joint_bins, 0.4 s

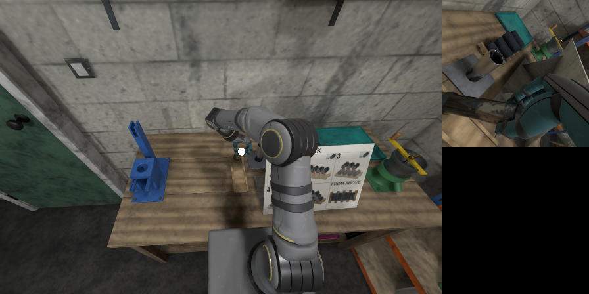R joints 2 36 27 91 132 -83 -52, 477 41 174, -11 0 -99, 3 -100 0, 27, tips 14 18 106, 19 59 108, 4 56 107. Torso joints 573. Base. Head -3 50. Camera 17 155 761, 64 -3 -77, -5 -100 0

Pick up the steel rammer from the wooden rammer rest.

122 148 124 88 120 118 117 37 128 128 128 128 128 128 128 128 128 128 128 128 128 128 128
